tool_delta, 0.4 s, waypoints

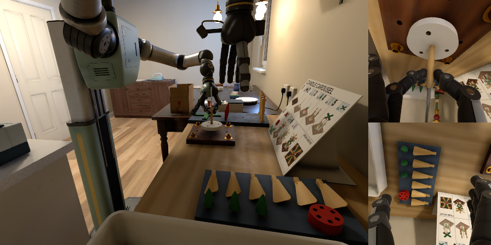R 128 53 473, 0 100 0, 3 0 100, 126, tips 0 -75 145, 23 74 147, 0 74 147, -23 74 147. L 121 241 879, 1 82 -57, 100 2 5, 7, tips 0 14 145, 23 -87 141, 0 -11 147, -23 -87 141. Base. Camera 371, -2 32 95, 100 5 0

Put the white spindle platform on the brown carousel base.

R500500500 L502499501500500500493t500494498i500496497m500509496r500496497 B500500500
